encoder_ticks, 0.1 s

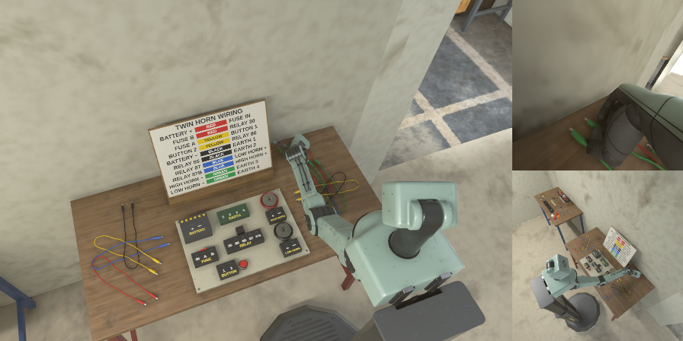R joints 8 35 51 -25 -45 70, 844 -138 3, 38 16 -91, 52 -85 7, 10, tips 22 36 129, 24 77 131, 8 53 89, -14 48 80. Torso joints 673. Base. Camera -202 447 1574, 52 -21 -83, -34 -94 3
2134,2447,2628,1759,1539,2839,10,22,36,129,24,77,131,8,53,89,-14,48,80,673,0,0,2048

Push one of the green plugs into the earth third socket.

2133,2454,2600,1749,1557,2854,10,22,35,129,24,76,131,8,53,89,-13,48,80,673,0,0,2048
